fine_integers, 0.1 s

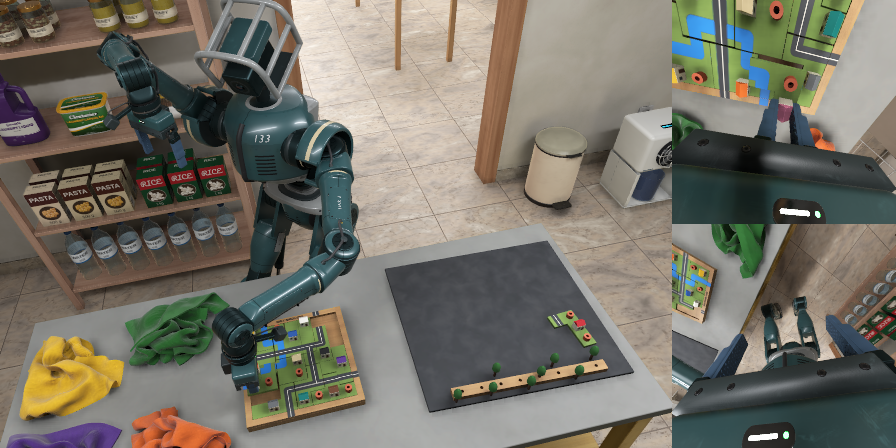R 350 -42 405, 0 0 -100, 0 -100 0, 110. L 591 370 87, 0 0 -100, 70 72 0, 17. Base. Camera 914 901 1090, -57 -45 -69, -56 83 -8
34989,-4222,40524,-31403,0,-4,11000,59115,36981,8707,11850,29081,-1,1709,0,0,0

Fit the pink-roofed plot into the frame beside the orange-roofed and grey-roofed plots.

34968,-4183,40532,-31405,2,-2,11000,59293,36928,6943,11857,29047,7,17,-14,18,3
